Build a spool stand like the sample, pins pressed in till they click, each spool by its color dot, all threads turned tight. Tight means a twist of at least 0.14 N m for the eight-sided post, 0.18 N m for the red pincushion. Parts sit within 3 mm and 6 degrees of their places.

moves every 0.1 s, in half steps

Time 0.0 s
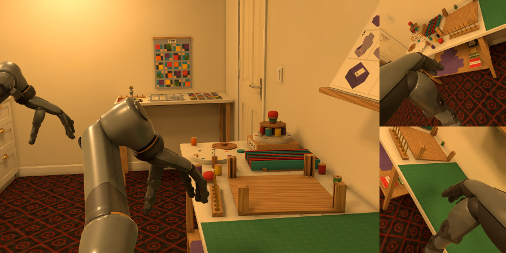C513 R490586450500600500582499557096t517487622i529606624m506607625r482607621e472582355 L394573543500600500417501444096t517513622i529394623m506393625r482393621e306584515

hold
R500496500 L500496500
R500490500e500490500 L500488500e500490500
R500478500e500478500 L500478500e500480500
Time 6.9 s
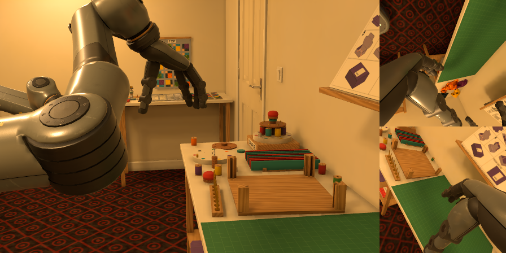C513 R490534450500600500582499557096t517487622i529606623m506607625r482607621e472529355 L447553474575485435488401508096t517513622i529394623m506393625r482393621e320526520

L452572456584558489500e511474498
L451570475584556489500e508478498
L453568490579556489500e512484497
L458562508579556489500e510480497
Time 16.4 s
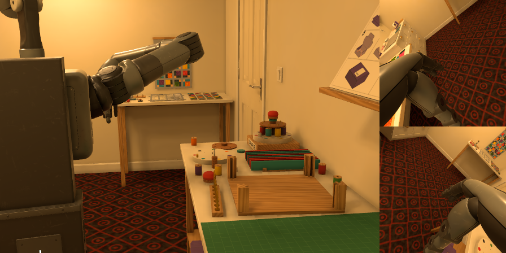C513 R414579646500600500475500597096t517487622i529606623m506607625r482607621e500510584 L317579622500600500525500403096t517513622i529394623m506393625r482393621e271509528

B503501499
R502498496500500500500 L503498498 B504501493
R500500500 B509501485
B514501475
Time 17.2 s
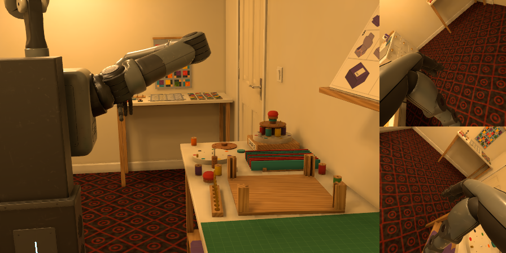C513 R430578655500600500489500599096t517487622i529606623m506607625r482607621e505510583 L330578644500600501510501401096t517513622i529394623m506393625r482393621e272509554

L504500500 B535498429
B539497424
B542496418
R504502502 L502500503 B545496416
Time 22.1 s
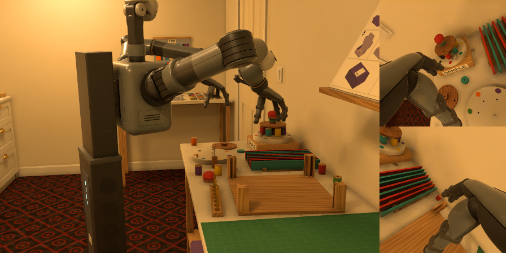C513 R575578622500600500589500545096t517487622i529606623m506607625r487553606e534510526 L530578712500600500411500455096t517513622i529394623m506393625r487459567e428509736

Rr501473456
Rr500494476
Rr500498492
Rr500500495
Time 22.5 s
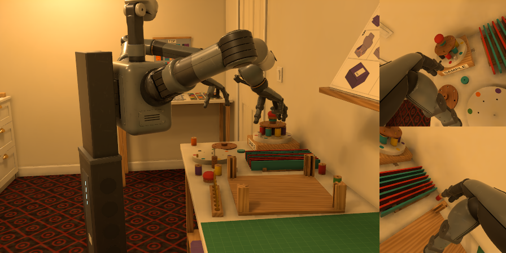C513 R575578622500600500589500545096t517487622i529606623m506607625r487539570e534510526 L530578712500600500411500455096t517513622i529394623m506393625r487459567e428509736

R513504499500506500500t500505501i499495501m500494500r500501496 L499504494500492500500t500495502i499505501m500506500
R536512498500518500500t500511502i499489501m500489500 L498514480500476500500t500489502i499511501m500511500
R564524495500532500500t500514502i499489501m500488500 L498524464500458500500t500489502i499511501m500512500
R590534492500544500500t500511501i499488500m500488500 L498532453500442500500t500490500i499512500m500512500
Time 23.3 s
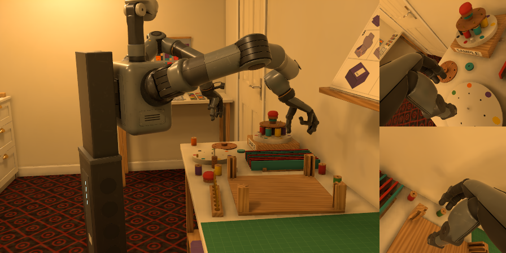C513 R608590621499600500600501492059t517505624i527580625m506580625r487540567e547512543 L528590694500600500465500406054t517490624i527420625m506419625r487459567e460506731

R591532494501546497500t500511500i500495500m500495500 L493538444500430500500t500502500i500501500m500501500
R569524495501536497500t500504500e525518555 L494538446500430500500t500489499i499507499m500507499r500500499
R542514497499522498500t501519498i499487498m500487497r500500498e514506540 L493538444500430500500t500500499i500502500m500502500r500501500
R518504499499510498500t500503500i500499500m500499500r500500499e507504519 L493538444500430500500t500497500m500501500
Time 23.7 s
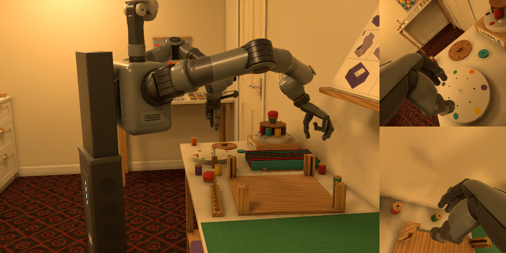C513 R621595620499600500595500469035t518520623i526572624m506572623r487540566e553516555 L527599682500600500516500401045t517484623i526424625m506423624r487460567e481513721

Rt500512498i500496499m500496499e502502503 L493538444500430500500e564536451
Rt499495501i501506501m500506502r500500501 L495538443500430500500e557528446
Rm500504501 L495538443502430499500r500499500e543532459
L494538446499432498500
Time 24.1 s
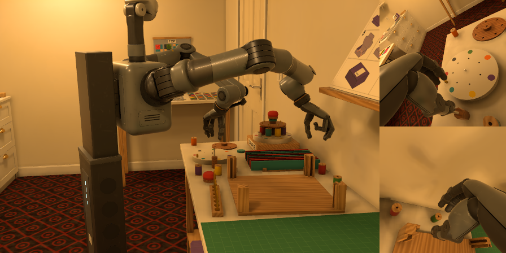C513 R621595620500600500595500469042t517518624i526577625m506577625r487540567e553517555 L526607670500600501563501423046t517485624i526423625m506422624r487460567e494521711

Ri500501500 L496534454499440498500
L496526465499454498500
R498500501 L496516477500470500500
hold
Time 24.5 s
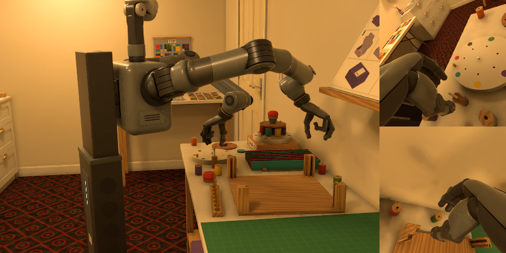C513 R621595620500600500595500469044t516517624i526577625m506577625r487540567e553517555 L525612663500600501584501445046t517485624i526423625m506422624r487459567e498529707

hold
hold
hold
L498522501
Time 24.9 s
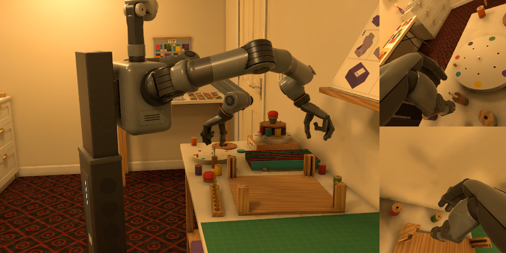C513 R621595620500600500595500469044t516517624i526577625m506577625r487540567e553517555 L525612663500600500584500445046t517485624i526423625m506422624r487459567e498529707

L498544501
L498556501
L500556500
L500554500
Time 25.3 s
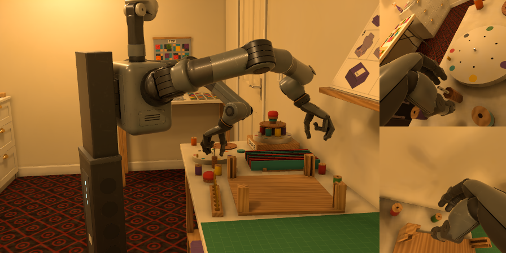C513 R621595620500600500595500469044t516517624i526577625m506577625r487540567e553517555 L525624663499600500584501445046t517485624i526423625m506422624r487459567e499535706

L500546500499500498500
L497528499
hold
L500500500
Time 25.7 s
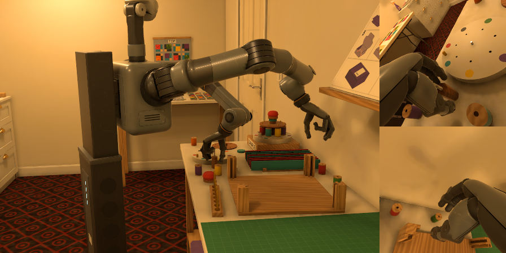C513 R621595620500600500595500469044t516517624i526577625m506577625r487540567e553517555 L525629663500600500584500445046t517485624i526423625m506422624r487459567e500539705

hold
Lt500497500i500503500m500503500
Lt500491500i499509500m500508500
Lt500488500i499512500m500512500
Lt500488500i499513500m500512500
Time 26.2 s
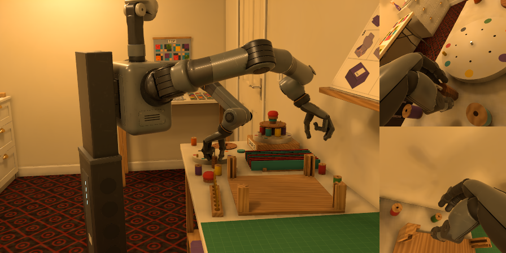C513 R621595620500600500595500469044t516517624i526577625m506577625r487540567e553517555 L525629663500600500584500445027t517475624i525432625m506432625r487459567e500539705

Lt500490500i499506500m500505500
Lt500496500i500505500m500505500
Lt501493498i500506499m500503499r500500499
Lt502480493i499513496m500510496r500500497
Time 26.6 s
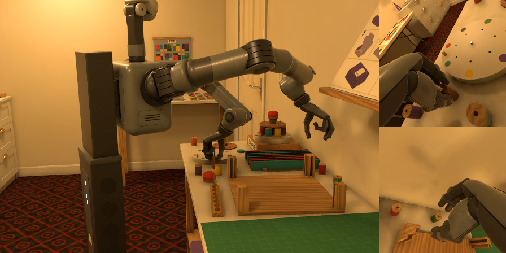C513 R621595620500600500595500469044t516517624i526577625m506577625r487540567e553517555 L525629663500600500584500445019t517472624i525436626m506436625r487459566e500539705

L498496501t504469487i499517493m500514493
L500472504t503472489i499516494m500512494r500500497
L502448511500496500500t503475491m500513495r500500497
L499444526500482500500t503478492i499515495m500511496r500500497
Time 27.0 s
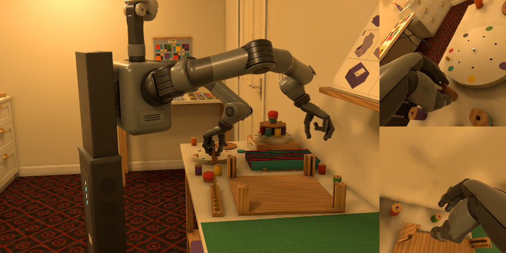C513 R621595620500600500595500469044t516517624i526577625m506577625r487540567e553517555 L525622665500600500585500447017t516470623i525437625m506437624r487459562e498535707

L496450546500464500500r500500497
L497464566500448500500r500500497
L498478580498438501500t503479493i499513496m500510496
L500486588498434501500t503480494r500499497
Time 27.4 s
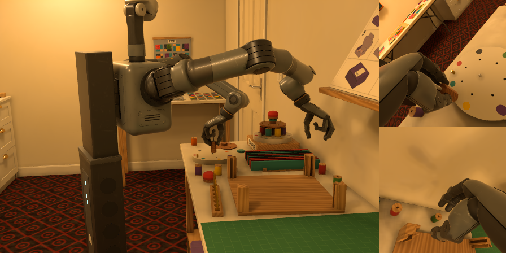C513 R621595620500600500595500469044t516517624i526577625m506577625r487540567e553517555 L525615679500600499599500484018t516471623i525437625m506437624r487459559e490532718

L498486589500434500500
L498490580500438500500t504478493
L497496566500444500500t504475492i499514496m500511496r500499499
L499516542500466500500t504474491i499515495m500512496
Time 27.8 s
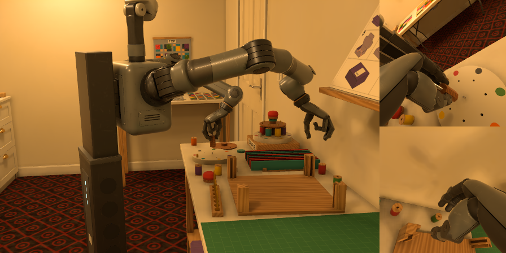C513 R621595620500600500595500469044t516517624i526577625m506577625r487540567e553517555 L524614696501600499596500528017t517471624i525437625m506437624r487458557e478533729

L499532519
L500526504t503476492m500511495
Lt503483495i499511496m500508496
L500500500t502486496i499510497m500506497
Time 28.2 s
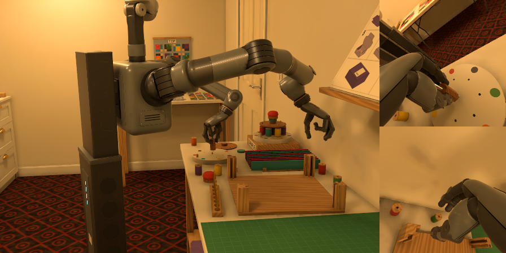C513 R621595620500600500595500469044t516517624i526577625m506577625r487540567e553517555 L524618697500600499596500529018t517471624i525437625m506438624r486458556e477535729

Lt502486496i499509497
Lt502485496m500506498
Lt502483496i499510497m500507498
L499500498501498502500t503481494i499511496m500508497
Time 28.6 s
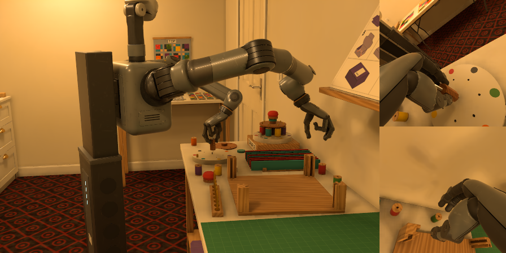C513 R621595620500600500595500469044t516517624i526577625m506577625r487540567e553517555 L524618697500600500596500529018t517472624i525437625m506438625r486458556e477535729

L498504501502498503500
L497508502502500503500t502482495i499511497m500507497
L498514501e507498496
L498518501501500502500t502481495m500508497e509502492
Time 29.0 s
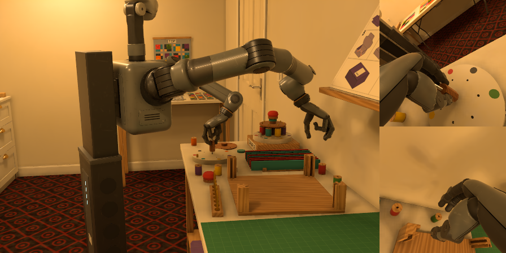C513 R621595620500600500595500469044t516517624i526577625m506577625r487540567e553516555 L524620697499600501596501529018t517472624i525437625m506438625r486458556e478536728

L498520501e505508497
L500516500500516500500t502483495m500507497
L500506500500542500500t502484496i499510497
L497502499500572500500t502486496i499509497m500506498
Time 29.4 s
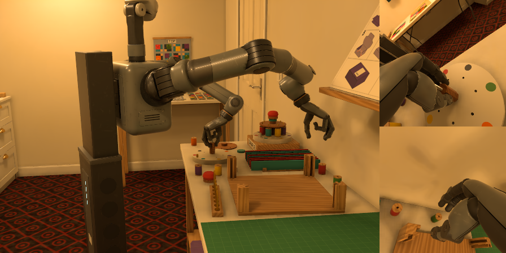C513 R621595620500600500595500469044t516517624i526577625m506577625r487540567e553517555 L524623697498600501600502509018t517472624i525438625m506438624r486458556e481536727

L497504499500598500500t502484496
L498502501500612500500t502483495i499510497
L498502501501616502500t502480494i499511496m500507497
L498504501501616502500e510456485
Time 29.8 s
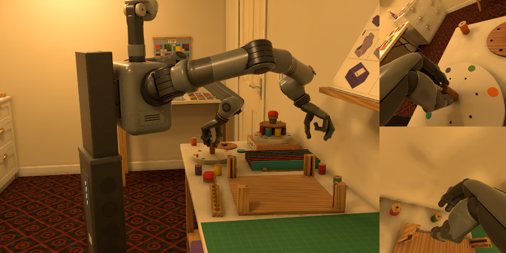C513 R621595620500600500595500469044t516517624i526577625m506577625r487540567e553517555 L524623697500600502575501434018t517472624i525438625m506438624r486458556e485530723

L498502501500616500500
L498502501500616500500t502479493i499512496m500508497
L499502503500614500500t502477493
L499502503501614502500t502476492i499513496m500509496
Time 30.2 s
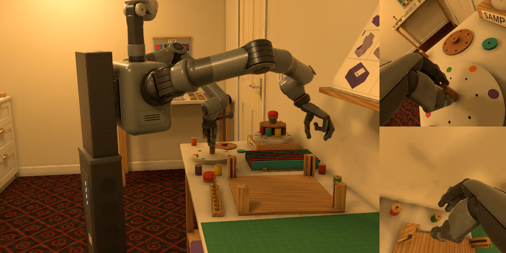C513 R621595620500600500595500469044t516517624i526577625m506577625r487540567e553517555 L524623697502600501500501400018t517472624i525438625m506438624r486458556e482520723

L499502503500614500500e454452520
L499502503500614500500
L498504501500614500500
L498504501498616501500
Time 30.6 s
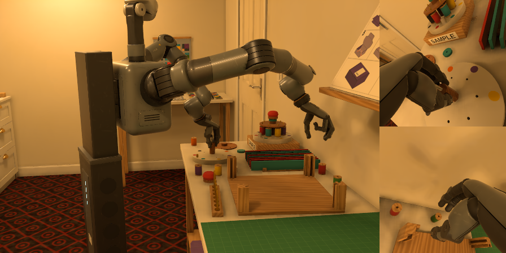C513 R621595620500600500595500469044t516517624i526577625m506577625r487540567e553517555 L524623697502600500425502434017t517472624i525438625m506438624r486458556e470511728

L497504499498616501500t502477493m500508497e392500549
L498504501498604501500e390524550
L497504502497586499500e420520530
L497504502499558498500t502479493e462506510
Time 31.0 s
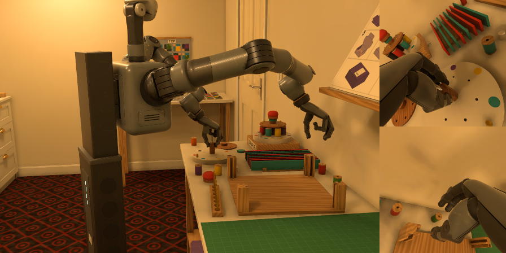C513 R620595620500600500595500469044t516517624i526577625m506577625r487540567e553517555 L524623697502600499400502499017t517471624i525437625m506438624r486458556e451512736

L498502501499526498500
Lt501480494i499512496m500508497
L499504503498500501500t502481494
Lt502481494
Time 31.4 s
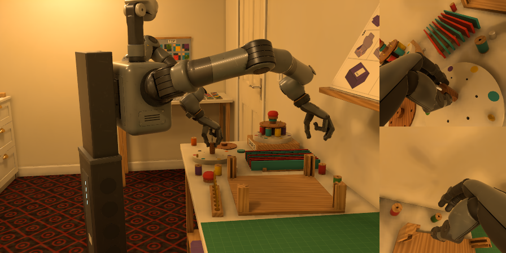C513 R621595620500600500595500469044t516517624i526577625m506577625r487540567e553517555 L524623697502600498400502506018t517471624i525437625m506438624r486458556e449511736

hold
Lt501490497i500506498m500504498
L498502501500496500500t499500500i500500501m500501500e493510504
Lt500501500i500499500m500499500e490514506
Lt500501500i500499500m500498500e492514507
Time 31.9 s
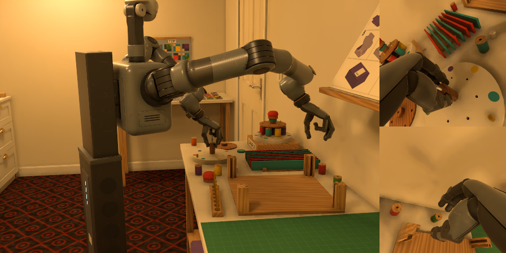C513 R621595620500600500595500469044t516517624i526577625m506577625r487540567e553517555 L524623697502600499400502505021t517473624i525436626m506436625r486458556e448512736

L500504500498488501500t500502500i500498499m500498500
L500502500498468501500t500503500i500498500m500498500
L500500500500440500500t500506500i501492499m500493500r500501504
L501500502500412500500t500504500i501493499m500494500r500502506
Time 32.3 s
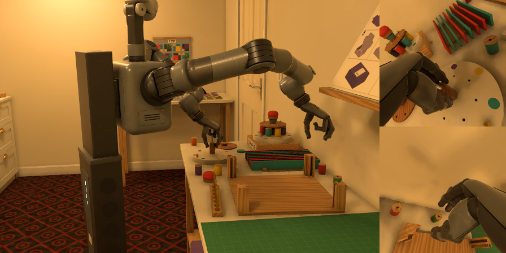C513 R621595620500600500595500469044t516517624i526577625m506577625r487540567e553516555 L524623697502600499402501482028t517476624i525432625m506432625r487458557e448517738

L502500499500392500500t500502500i500496500m500496500r500502507e578534487
L502498499502386499500r500501505
L504498500503384501500t500499500i500501500r500500504e600534470
L502500499503384501500
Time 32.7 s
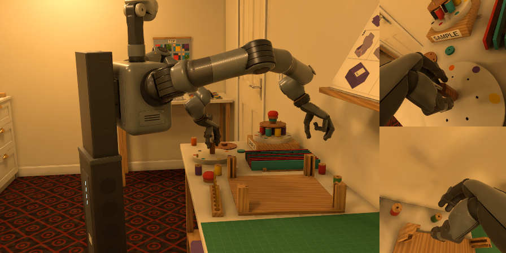C513 R621595620500600500595500469044t516517624i526577625m506577625r487540567e553517555 L524623698502600500446501416033t517478624i526428625m506429625r487460565e465525735

L500500500503384501500
L500500500501386502500r500500501
L502498499500386500500
L501500497500384500500e537536476
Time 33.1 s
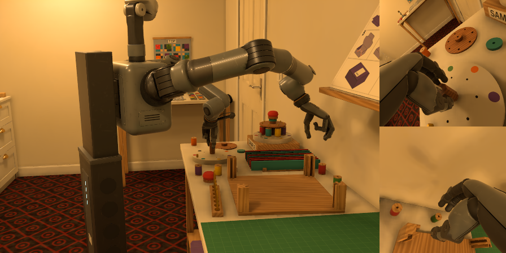C513 R621595620500600500595500469044t516517624i526577625m506577625r487540567e553517555 L524623698502600502528501404032t517477624i526429625m506429625r487460567e478536729

L499500498501386502500e533514477
L500500500501386502500
L501500502502388499500e502530496
L499500503500386500500
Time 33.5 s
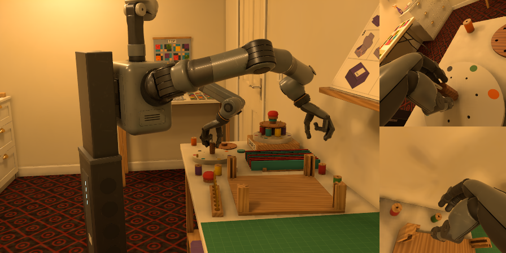C513 R621595620500600500595500469044t516517624i526577625m506577625r487540567e553516555 L524623697499600502591502458032t517477624i526429625m506429625r487460567e482541726

L498500501499386498500
L498502501499386498500
L500500500500388500500
L500500500500386500500
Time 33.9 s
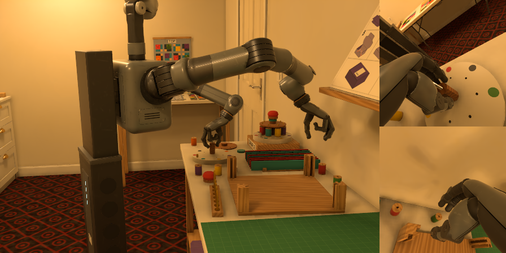C513 R621595620500600500595500469044t516517624i526577625m506577625r487540567e553516555 L524623697497600501592502540032t517477624i526429625m506429625r487460567e474548730

L500500500502386499500
L498500501501386497500
L498500501499386498500
L498500501499386498500
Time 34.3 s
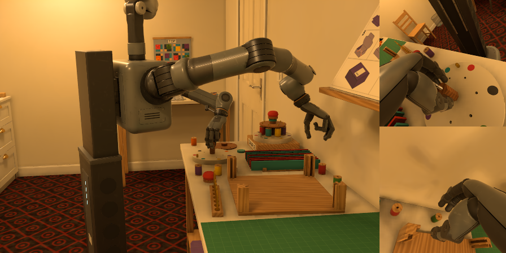C513 R621595620500600500595500469044t516517624i526577625m506577625r487540567e553516555 L524623697497600499530502595032t517477624i526429625m506429625r487460567e457550738

L497500499501386497500
L499500498501386497500
L499500498501396497500
L498498497499414498500
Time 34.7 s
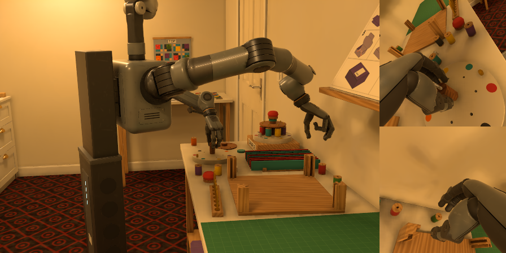C513 R621595620500600500595500469044t516517624i526577625m506577625r487540567e553516555 L524623698498600498451501587032t517477624i526429625m506429625r487460567e438545742

L498498497499442498500
L499498498501474497500
hold
hold
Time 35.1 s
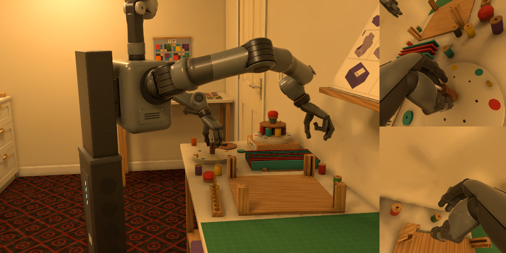C513 R621595620500600500595500469044t516517624i526577625m506577625r487540567e553516555 L524623697500600498430502571032t517477624i526429625m506429625r487460567e433541742

hold
L501500497503502501500t500494500i500505500m500506500
L501500497504502500500m500510500
L501498497504502500500t500495500i500505500m500505500
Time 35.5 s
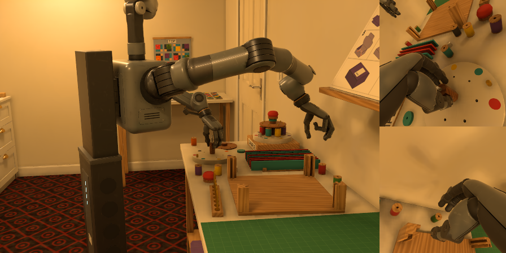C513 R621595620500600500595500469044t516517624i526577625m506577625r487540567e553516555 L524623697500600500430500572024t517474624i525433625m506435625r487460567e434541742

Lt500500499i499505500m500505500
Li500505500
L500500500500506500500t501484496i500506498m500507497r500500499
L500500500500528500500t503471491i499511496m500512494r500500497
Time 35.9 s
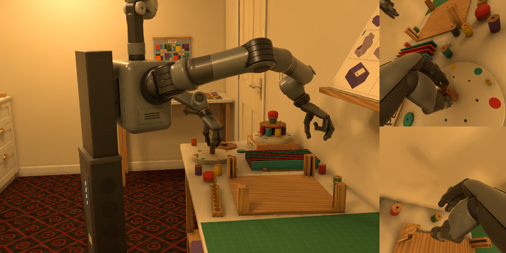C513 R621595620500600500595500469044t516517624i526577625m506577625r487540567e553516555 L524623697500600500434500575019t517473623i525437624m506438624r487460566e434541742

L498500501500556500500t503471490m500512494
L499500498500584500500t503471489i499512496m500513494r500500497
L499500498498604501500t504468488i499514495m500515493r500500497
L499500498498612501500t504465485i499516494m500517492r500500497
